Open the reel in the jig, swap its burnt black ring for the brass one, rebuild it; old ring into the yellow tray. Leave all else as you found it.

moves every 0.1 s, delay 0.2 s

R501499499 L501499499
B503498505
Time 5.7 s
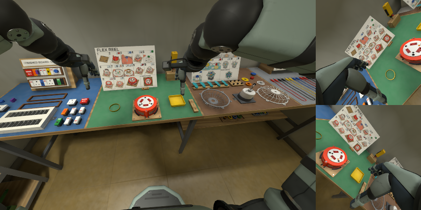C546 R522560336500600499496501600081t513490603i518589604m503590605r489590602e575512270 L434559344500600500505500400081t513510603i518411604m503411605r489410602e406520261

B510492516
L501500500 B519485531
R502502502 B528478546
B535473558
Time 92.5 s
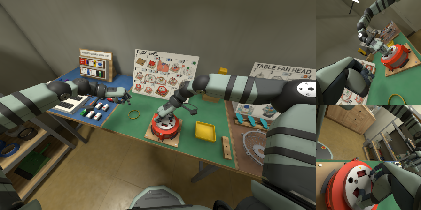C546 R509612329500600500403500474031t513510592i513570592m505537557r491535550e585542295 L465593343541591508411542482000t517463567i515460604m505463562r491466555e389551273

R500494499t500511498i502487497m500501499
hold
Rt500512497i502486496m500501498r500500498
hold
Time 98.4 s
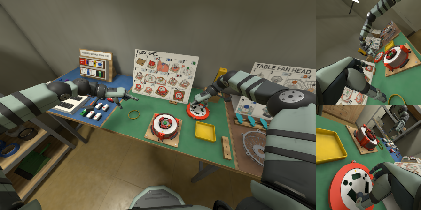C546 R563621359502600496400502497038t512504596i512574596m505536562r491533555e589550297 L465593343541591508411542482059t513509604i513412604m505463562r491466555e389551273

R499471498 L539510482500512511500t500495501i500505501
R499465494500502500500 L548512478501515513500t500492501
R498467487500505500500 L548511477501516513500t500492501i500504501
R492476471501510500500 L546511478501516513500t500495500i500505500
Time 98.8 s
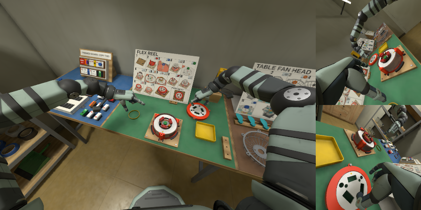C546 R563613358502600496400502497038t512504596i512574596m505536562r491533555e589547295 L475596338532595504406533493055t513507604i513415605m505463562r491466555e394547277

R485485456501514500500e544498461 L545511478501515513500t500495500i500508500
R483489449502517500500 L546511477501515513500t500493500i500510500
R484491448502518500500 L544511478500514512500t500491500i500510500e548491520
R483493448502518501500 L535510483500511509500t500496500i500505500
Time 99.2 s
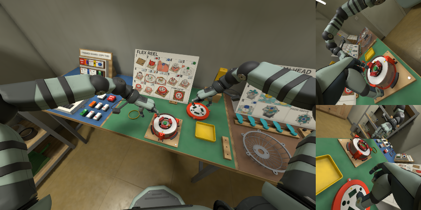C546 R558604345501600497401502514038t512504596i512574596m505536562r491533555e600541283 L494601328514599500402513516043t513499605i513423605m505463562r491466555e411538286

R483494453502516501500 L523507488500508506500t500497500i500505500
R487496470501510500500 L512503493501505503500t500498500
R494498488 L504500497501502501500
Lt500497500
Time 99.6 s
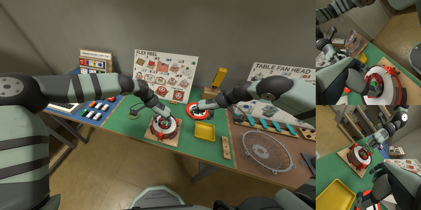C546 R550601325500600501408500539038t512504596i512574596m505536562r491533555e615548265 L507606322500600499405501531033t513493605i513431605m505463562r491466555e427535292

R499500500 L499500500i500504500
L500500498500500500500t500494499i500508499m500500498r500500498
L500499498t500499500i500499500m501500500r500500501
Lm500500501r500500501
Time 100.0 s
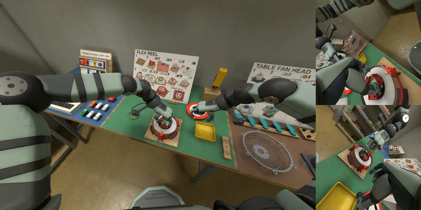C546 R550601324500600500408500540038t512504596i512574596m505536562r491533555e616549263 L508606321500600500405500532028t513490605i513434605m505463562r491466555e429535292

Lm500500501
R498499499 L498500499
hold
R498499499 L498499499
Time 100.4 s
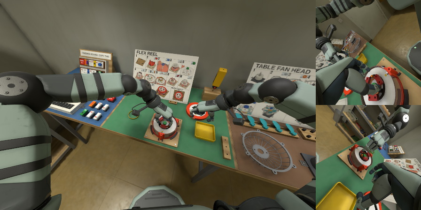C546 R550601324500600500408500540038t512504596i512574596m505536562r491533555e616549264 L508606321500600500405500532028t513489605i513433605m505463563r491466556e430535293

hold
hold
hold
L499507499
L499515499t500497500i500502500
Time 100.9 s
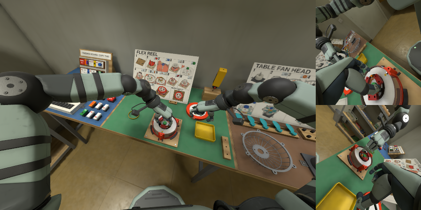C546 R550601324500600500408500540038t512504596i512574596m505536562r491533555e616548264 L507606321500600500405500532028t513489605i513432605m505463562r491466556e429535293

L499516499t500494500i500505500
L498511499
L499506499t500495500i500505500
Lt500495500i500505500
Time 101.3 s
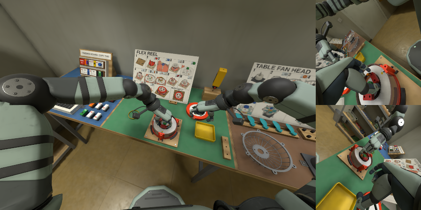C546 R550601324500600500408500540038t512504596i512574596m505536562r491533555e616548264 L507611322500600499405500532023t513485605i513435605m505463562r491466556e430537294

Lt500495500i500505500
Lt500495500i500505500
Lt500499500i500501500
Lt500495499i500505499m500500499r500500499
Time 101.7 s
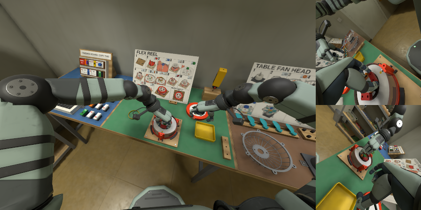C546 R550601324500600500408500540038t512504596i512574596m505536562r491533555e616548264 L507612322500600500405500532016t513480605i513440606m505463562r491466556e430537294

L499499499t500491497i501510497m500500497r500500497
L499495499t501488497i502512497
L498490501m500500497
L496485510501496500500t501488497m500500497r500500498
L493484522500490500500i501511497r500500498
L490490535500485500500m500500497r500500498
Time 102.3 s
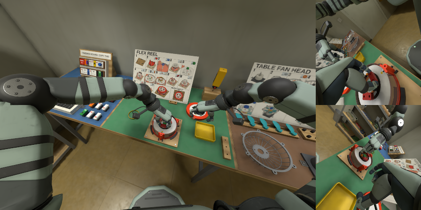C546 R550601324500600500408500540038t512504596i512574596m505536562r491533555e616548264 L507610322500600500405500532014t513479604i513442605m505463559r491466553e430536294

L488497544500482500500
L488500548500480500500m500500498r500500498
L487500548500479500500m500500498
L487499547501479500500
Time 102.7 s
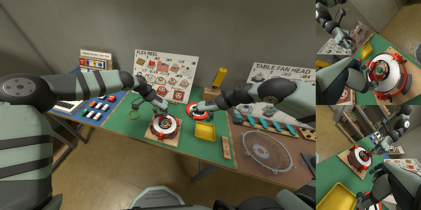C546 R550601324500600500408500540038t512504596i512574596m505536562r491533555e616548264 L504606336500600500401500512014t513479604i513442605m505463556r491466551e430537294

L488502545501480500500m500499498r500499498
L490514537501484500500
L493527526501489500500
L495536513e504527511
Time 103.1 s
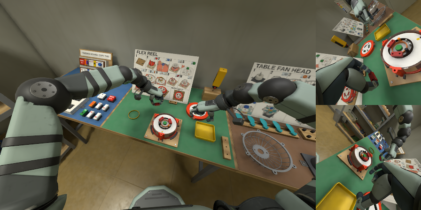C546 R550601324500600500408500540038t512504596i512574596m505536562r491533555e616548264 L499606358500600499402500481014t513479604i513442605m505463554r491466549e435542298

L498538503500498500500t501491498i501509498r500499499
L499531499t500497500i500503500r500499500
L499521498501500500500t500501500i500499500r500500501
L499510498r500501501
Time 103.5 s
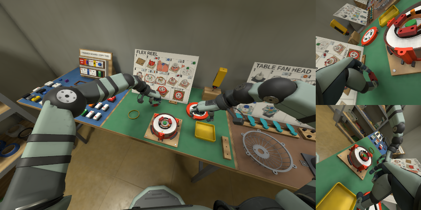C546 R550601324500600500408500540038t512504596i512574596m505536562r491533555e616548263 L498620365500600499404500471015t513479604i513441605m505462553r491465547e437552302

Lt500501500i500499500r500501500
Li500499500
Lt500503500i500497500
Lt500508500i500492500m500501503r500500502
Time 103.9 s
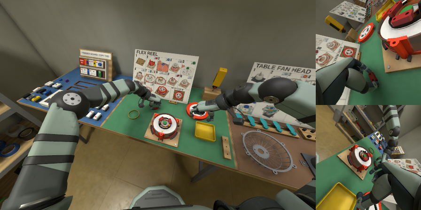C546 R550600324500600500408500540038t512504596i512574596m505536562r491533555e616548264 L498626365500600500404500471017t513481605i513440605m505462553r491466548e437555303

Lt500510500i500491500m500501506r500501505
Lt500510500i500491500m500501506r500500506
L499497498m500500505r500500505
L499486498t500501500i499499500m500500504
L500473499t500498500i499503500r500500502
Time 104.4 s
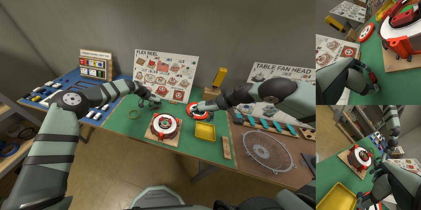C546 R550601324500600500408500540038t512504596i512574596m505536562r491533555e616548264 L498626365500600500404500471030t512490605i513431605m505464558r492466552e437555303

L501460498t500497500i500504500
L503454492500501500500i500501500m500500501
L510464477500502500500t500496500i500503500
L518480463500503500500i500504500
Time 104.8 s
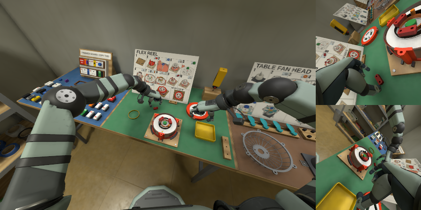C546 R550601324500600500408500540038t512504596i512574596m505536562r491533555e616548263 L498616365500600500404500471030t513490605i512431605m505464562r491466555e437549301

L523491456500503500500t501492499i501509499m500500498r500500498e490487492
L524496454500503500500t500499500i500502500m500499500r500501500
L523498453500503500500t500497500i500503500m500500501r500500501
L522499455499503499500t500499500m500500501r500500501
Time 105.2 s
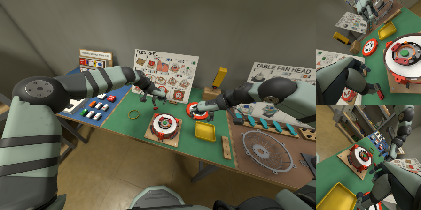C546 R550601324500600500408500540038t512504596i512574596m505536562r491533555e616548264 L505606351499600500403500475023t513486604i513436605m505464562r491466555e433540296

L518499465499503499500t500494499i501507499m500500499r500499499
L512499475t500498500i500502500m499500500r501500500
R499499499 L506499486500501500500i500501500m500500501r500501500
L502499494500501500500t500496500i500504500m500500499r500500499
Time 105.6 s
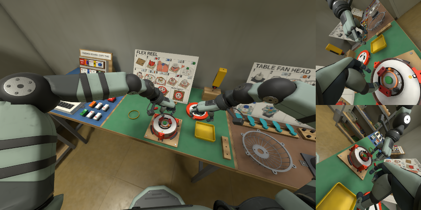C546 R550601324500600500408500540038t512504596i512574596m505536562r491533555e616548264 L514605333500600500402500479018t513482604i513440605m505463562r491466555e432536294

Lt500501500i500499500m501500500r499500500
Lt500496499i500504499m500500499
Lt499501500i499498500m500500501r500500501
hold
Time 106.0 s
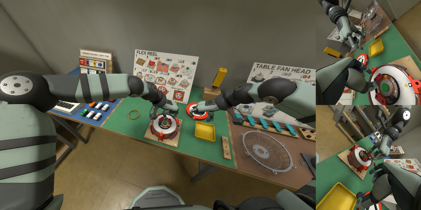C546 R550601324500600500408500540038t512504596i512574596m505536562r491533555e616548264 L516605330500600500402500480015t513480604i513442605m505464562r491466555e432535293

L499501498
L500509498
L500515498t500499500i500501500
L500515498t500496500i500504500
L499511499
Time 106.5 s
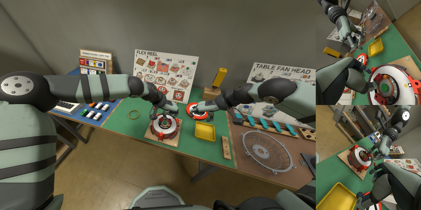C546 R550601324500600500408500540038t512504596i512574596m505536562r491533555e616548264 L516607329500600500402500480015t512480604i512441605m505464562r492466555e433536294

L499506499t500496500i500504500
Lt500497500i500504500
L499500498t500497500i500504500
Lt500497500i500504500
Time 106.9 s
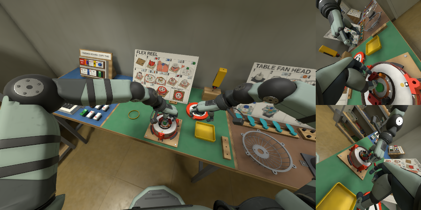C546 R550601324500600500408500540038t512504596i512574596m505536562r491533555e616548264 L516612329500600500402500480010t513477604i513445605m505464562r492466555e433538295

Lt500496500i500504500
Lt500496500i500499500
Lt500496500
L499498499t501499499i501504499
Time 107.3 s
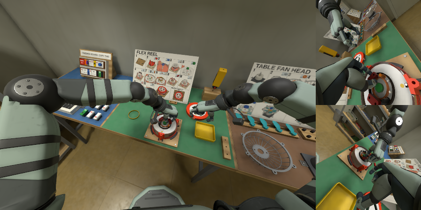C546 R550601324500600500408500540038t512504596i512574596m505536562r491533555e616548264 L516612329500600500402500480005t512474604i513448605m505464562r492466555e433538295

L499494499t501496499i502510498m500500498r500500499
L498489502t501492497i502514496m500500497r500500497
L495485513500498500500t501490497e500500499
L492484525500496500500t501488497m500500497
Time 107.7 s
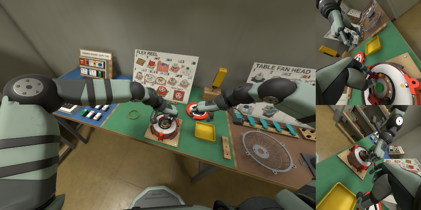C546 R550601324500600500408500540038t512504596i512574596m505536562r491533555e616548264 L516611329500600500402500480004t513473604i514449605m505463562r492466555e433537295

L489490537500493500500r500500498
L487497546501492500500m500500497r500500498
L486500549501491500500t501489496r500500498
L485500549500491500500
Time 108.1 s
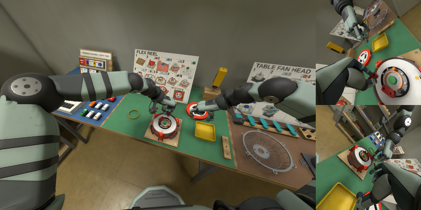C546 R550600324500600500408500540038t512504596i512574596m505536562r491533555e616548264 L514605340500600500403500474003t513472604i513451605m505463558r492466552e434537295

L485499549500491500500m500500497r500500498
L486503546501492500500
L489514537501493500500
L492526526501495500500m500499498r500499498
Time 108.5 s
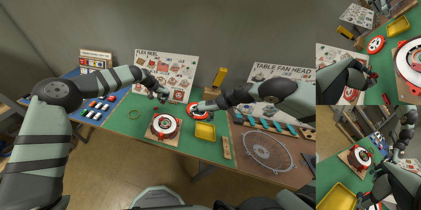C546 R550600324500600500408500540038t512504596i512574596m505536562r491533555e616548264 L509606359500600499407500463003t513472604i513451605m505463557r492466550e442543299

L495536513
L497539504501499500500t500492498i501507498r500500499
L499531499t500498499i500502499m500501501r500501501
L499520498t500501500i500499500m500501501
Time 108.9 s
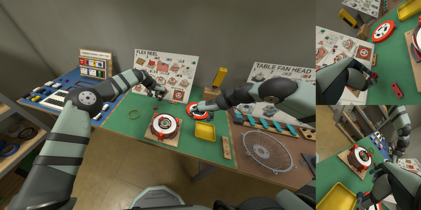C546 R550600324500600500408500540038t512504596i512574596m505536562r491533555e616548263 L505616374500600500411500455003t513472604i513451605m506462553r492465548e448553303

L499510498
Lt500501500
Li500499500
Lt501503500i500496500
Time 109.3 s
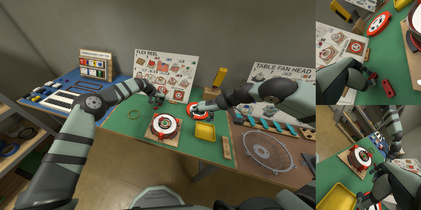C546 R550600324500600500408500540038t512504596i512574596m505536562r491533555e616548263 L505626374500600500411500455005t512474604i513449605m506463554r492466549e448559304

Lt500507500i499491500m500501502r500500503
Lt500508500i499490500m500500504r500500504
Lt500508500i499491500m500500503r500500505
L499493499t500506500i499493500m500500505r500500504
L499481499i500496500m500500505
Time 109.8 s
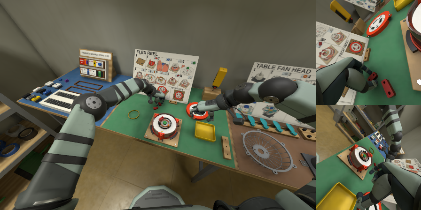C546 R550600324500600500408500540038t512504596i512574596m505536562r491533555e616548264 L505626374500600500411500455013t513479604i513443605m506464556r492466551e448559304

L499466498t500499500i500501500
L499454495t501494500i501504500
L500457485500497500500t500499500i500500501e490476492
L500471467499494500500t500498500i500501500
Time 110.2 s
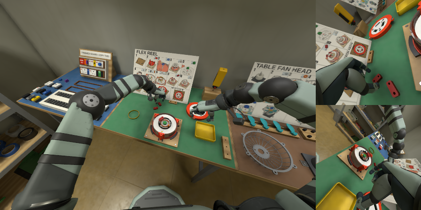C546 R550600324500600500408500540038t512504596i512574596m505536562r491533555e616548263 L505618374500600500411500455021t512484604i512437605m506464561r492466555e448554303

L499486453499492500500t500504500i500497500
L499493447500491499500
L500497445500491499500t500504500i500497500
L501499446500491500500t500504500i500497500e478487487
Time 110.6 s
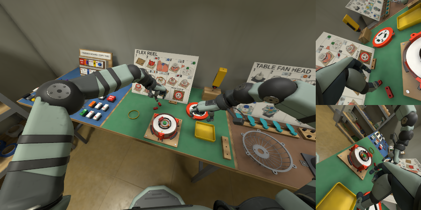C546 R550601324500600500408500540038t512504596i512574596m505536562r491533555e616548263 L505606362500600500415500448018t513482604i513439605m506464562r492466555e437543298

L501499451499492500500i500497500e485490490
L500499462499494500500t500504500i500497500e491492492
L499500475499496500500e496494495
L500500486500498500500e500498498
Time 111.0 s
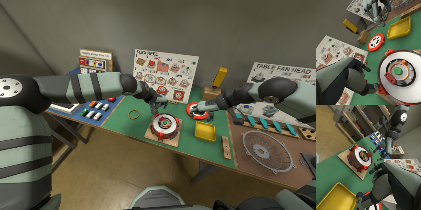C546 R550600324500600500408500540038t512504596i512574596m505536562r491533555e616548264 L505605342500600501422501438024t513486604i513435605m506463562r492466555e427536293

L500500494500499500500
hold
hold
L499507498500501500500
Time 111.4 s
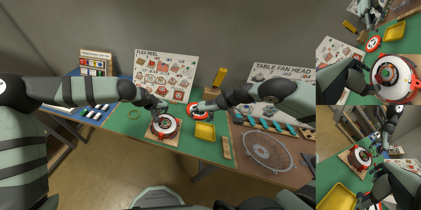C546 R550601324500600500408500540038t512504596i512574596m505536562r491533555e616548264 L505605333500600501425501434028t513489604i513433605m506463562r492466555e425534291

L500515497t500498500i500502500
L500516497499501500500t500494500i500505500
L499512499
L499507499t500495500i500505500
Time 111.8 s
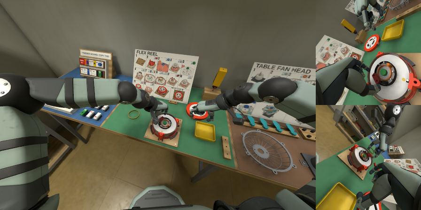C546 R550600324500600500408500540038t512504596i512574596m505536562r491533555e616548264 L505608333500600500425500434028t513489604i513433605m506463562r492466555e426536292

Lt500496500i500505500
hold
Lt500497500i500499500
Lt500497500i500499500
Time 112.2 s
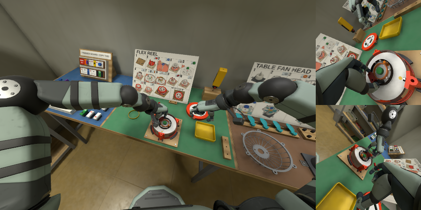C546 R550600324500600500408500540038t512504596i512574596m505536562r491533555e616548264 L505612332500600499424500435019t513483604i513439605m506463562r492466555e426537293

Lt500497500
L499498499t500497500
L499494499t500496500
L500488502t500498500i501504500
L501485514501501500500t500495499i501509499m500500499r500500499
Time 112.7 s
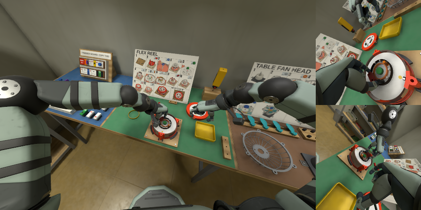C546 R550600324500600500408500540038t512504596i512574596m505536562r491533555e616548264 L505612332500600499424500435016t513479604i512438605m506463562r492466555e426537293

L504486529500503500500t500491497i501513497m500500497r500500497
L506492543500504500500t501490497
L506499549500504500500t501488497i501512497m500500497
L506511545501503500500m500500497r500500498
